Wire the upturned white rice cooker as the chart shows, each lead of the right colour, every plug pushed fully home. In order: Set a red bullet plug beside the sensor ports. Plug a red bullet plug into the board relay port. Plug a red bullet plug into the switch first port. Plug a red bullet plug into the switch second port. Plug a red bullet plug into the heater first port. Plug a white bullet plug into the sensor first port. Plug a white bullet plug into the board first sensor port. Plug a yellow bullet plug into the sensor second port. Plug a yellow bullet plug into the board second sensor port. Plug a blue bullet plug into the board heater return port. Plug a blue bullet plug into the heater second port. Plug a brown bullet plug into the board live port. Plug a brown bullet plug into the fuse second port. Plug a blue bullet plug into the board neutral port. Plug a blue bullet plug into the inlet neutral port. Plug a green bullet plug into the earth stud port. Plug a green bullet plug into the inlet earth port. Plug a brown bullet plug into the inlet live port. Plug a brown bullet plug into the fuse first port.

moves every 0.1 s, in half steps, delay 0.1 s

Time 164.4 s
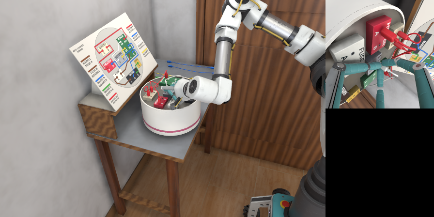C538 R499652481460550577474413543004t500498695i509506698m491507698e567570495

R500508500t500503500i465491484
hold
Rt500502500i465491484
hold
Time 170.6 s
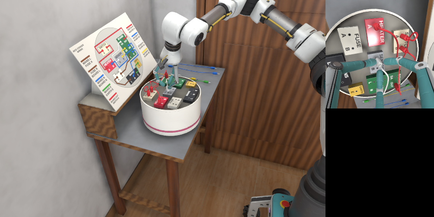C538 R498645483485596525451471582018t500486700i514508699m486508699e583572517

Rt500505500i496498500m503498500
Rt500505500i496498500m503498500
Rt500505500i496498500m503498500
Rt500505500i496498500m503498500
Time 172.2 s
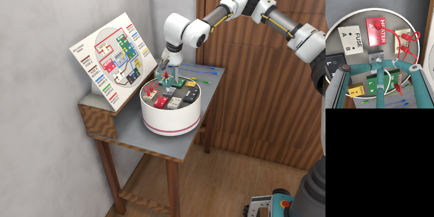C538 R499646483484596525450470582000t500500699i507505701m493506700e584573518

R499520502t500506498i488491495m510493496
R499514502t500499499i495495497m504496498
R499508502t500493500i499498498m500498499
R502502501t500486501i506502499m494502500
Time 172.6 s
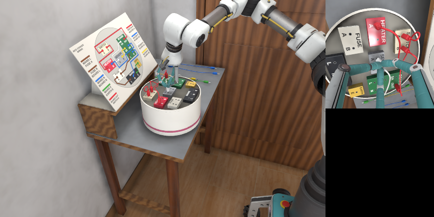C538 R499647483485596525450471582000t500498699i507505700m493505699e584573518

R502496501t500483501i511506500m489505501
R503486499i512507500m489507501
R503480497t500496500i506503500m495503500
Ri500501500e503490497
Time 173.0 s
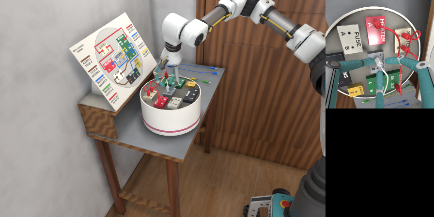C538 R498646484486596524450472582028t500480700i518510699m482510700e584573518

R503492497i498499500m502499500
hold
hold
hold
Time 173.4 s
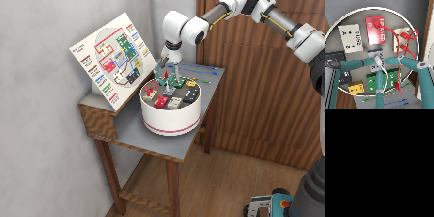C538 R499645483486596524450472582026t500481700i517510699m484510699e584572518

R501500496t500506500i496498500m504498500
hold
Rt500506500i496498500m504498500
R501500496t500506500i496498500m504497500
Rt500506500i497498500m504497500
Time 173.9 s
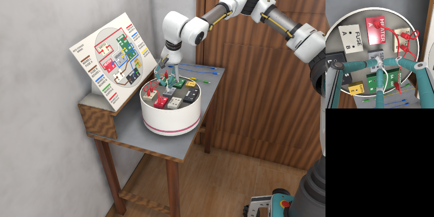C538 R499645483486596524450472582014t500488700i512507699m488507699e584572518

Rt500506500i496498500m504497500
Rt500506500i496498500m504498500
Ri497498500m504498500
Rt500506500i496498500m504498500
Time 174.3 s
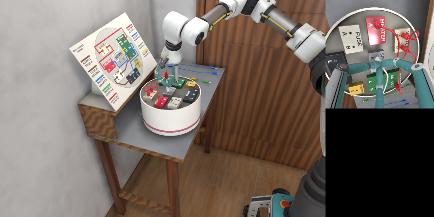C538 R499645483486596524450472582002t500496700i508505699m492504700e584572518

Ri496497500m505497499
R501500498t500502499i496497500m506496499
R501504498i495496499
R501510498i494496499m506496499
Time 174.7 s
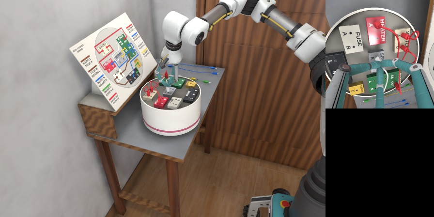C538 R499645483485596524450472582000t500497701i507504700m494504701e584572518

R501516498i494496499m503498499
R501522498t500508497i491494496m510494496
R501528498500502500500t500509497i489493495m512493495
R501528498
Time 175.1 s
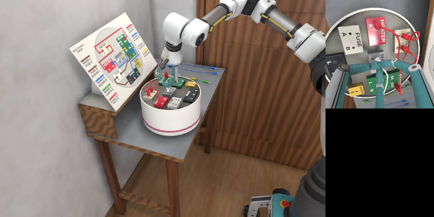C538 R499646483485596525450471582000t500498699i505504700m494503701e584572518

R501530498
hold
Ri490492496
R500514500t500502498i493494496m509495496
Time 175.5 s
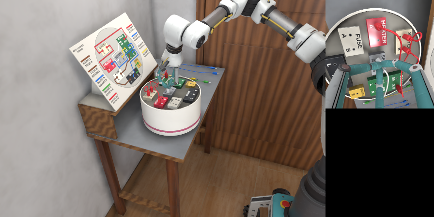C538 R499648482485596525451471582000t500499699i506505700m493504701e584573518

R500508500t500498500i496496498m505497498
R500502500t500489501i504500499m497502499
R500498500t500484501i510504500m492506499
R500490500t500482501i513506500m489508499
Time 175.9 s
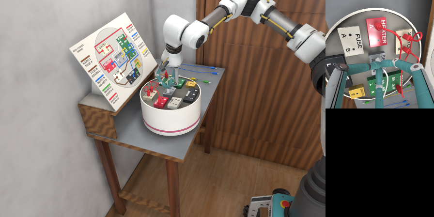C538 R499648483485596525451471582000t500497698i507504699m493503700e583573518

R501484498t500488501i508504500m492506500
R501480496t500497500i502501500m497501500
Rt500501500
Rm501499500
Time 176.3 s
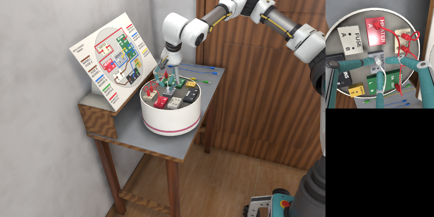C538 R498646483485596524451472582028t500480699i518510699m482510699e584573518

Ri499500500
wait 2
R504470495
R508442494500494500500e511480498
R521406513494474498500e537474517
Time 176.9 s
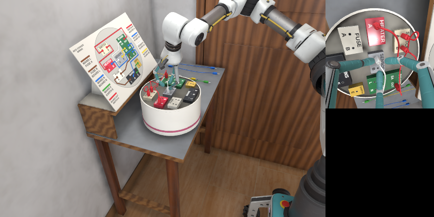C538 R498645483486596524451472582026t500481699i517509699m483510699e584572518

R537396540489448494500e561486544
R551422580484424492500e593514580
R560466609481406494500
R564504623482396498500
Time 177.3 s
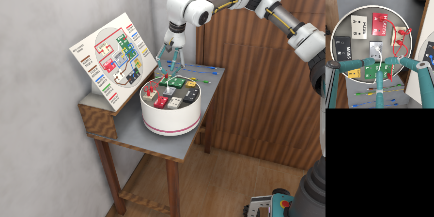C538 R502632486483597519437475573025t500481699i516509699m483510699e593569523

R564522623482390504500t500496500i503502500m497502500
R560522615484390511500t500491500i508505500m492505500e609584579
R556520610484390516500t500486500i512507500m488507500e596572560
R553518606486392523500t500484500i514508500m486508500e592566546
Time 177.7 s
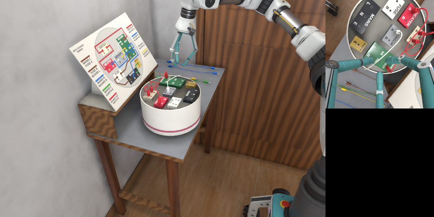C538 R513632507479597493404480521034t500476699i520512699m480512699e612582540

R553522605487392527500t500483500i515508500m485508500
R555536607487394533500t500484500i515508500m485508500
R552556602487396540500i510506500
R540594583489400545500
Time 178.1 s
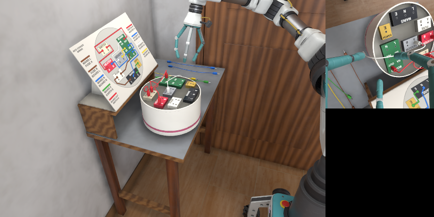C538 R521636524476592470413466465077t500454699i539522699m461522699e627593547

R525624557490406547500e532564513
R513634530492426542500e518558508
R507624511494450530500e507544504
R504600501498472518500
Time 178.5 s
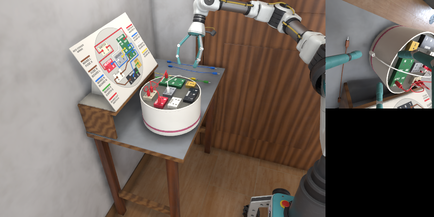C538 R526654534475583451453445431087t500450699i543525699m456525699e634604549

R503574497
R503544497
R501520496
hold
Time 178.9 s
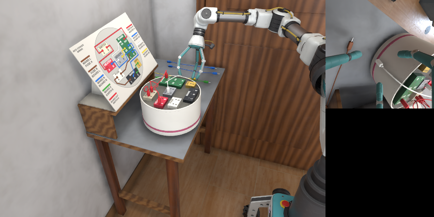C538 R526668535475581447466441427087t500450699i543525699m456525699e635608550

hold
hold
R490502492503498497500t500503500i498499500m503499500
R479508487508494494500t500508500i493496500m508496500
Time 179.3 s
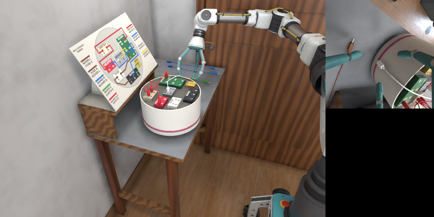C538 R526669535475581447466441426087t500450699i543525699m456525699e635609550

R463518477516486489500t500512500i490494500m511494500
R456526468524480485500t500512500i490494500m510494500
R460528463522482486500t500512500i490494500m510494500
R470528463516488491500t500512500i490494500m510494500
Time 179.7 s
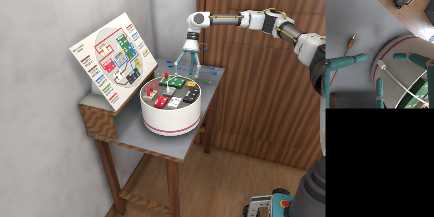C538 R521673532484587453469450419061t500464699i532519699m468518699e626608548

R486522472508494496500t500512500i490494500m510494500
R494514481t500512500i490494500m510495500
R500508487t500512500i490494500m510495500
R501504490t500512500i490494500m510495500
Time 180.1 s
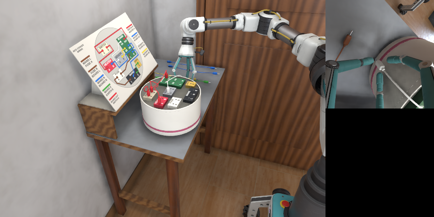C538 R518677528489589456471455416030t500480699i519511699m481511699e619608547

Rt500505500i491495500m509495500
Rt500503500i496498500m503498500
hold
Rt500508497i491495496m508496496
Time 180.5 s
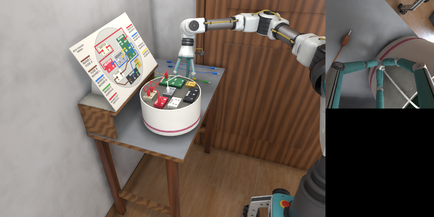C538 R518678527489589456471455416013t500489699i512506700m488507700e619609547

Rt500513495i484491493m516491493
Rt500515494i480489491m520489491
R503494499i480490491
R503488499t500508497i480493491m520491491
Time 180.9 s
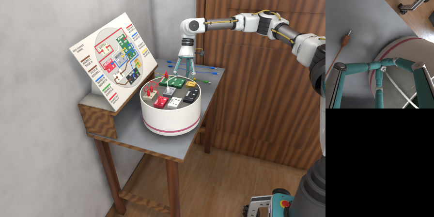C538 R518678527489589456471455416003t500497696i510502698m490504698e619609547

R503472499t500506498i479494492m521492492e494486498
R503456499i479495492
R502442501
R501436503i478496492m521493491
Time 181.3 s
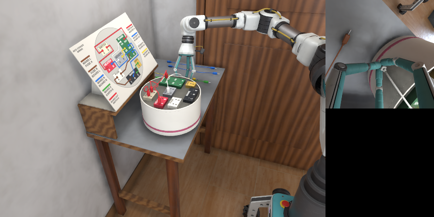C538 R518673527488589456471455416003t500497696i509502698m490504698e619607547

R501452503m522493491
Ri478497491
Rt500505498i477497491m522493491
hold
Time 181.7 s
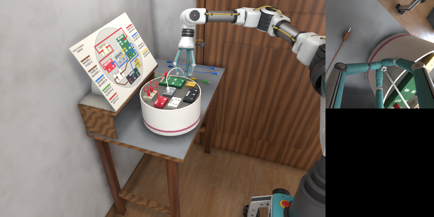C538 R518666528488589456471455416003t500497696i509503698m490504698e619604547

Rm522494491
Rt500504499i478497492
R503484499t500503499i479498492m520495492
R503460499t500502499i479499492
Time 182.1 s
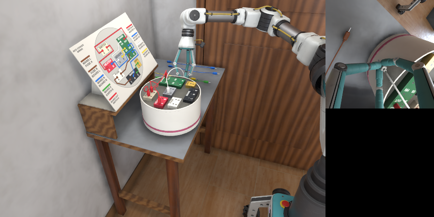C538 R518666528489589456471455416003t500497696i509503698m490504698e619604546

R503424499502504501500t500501500m520496493
R502388494503510499500i480499493e494458494
R499364483505522497500t500501500
R496356467508538496500i480499493
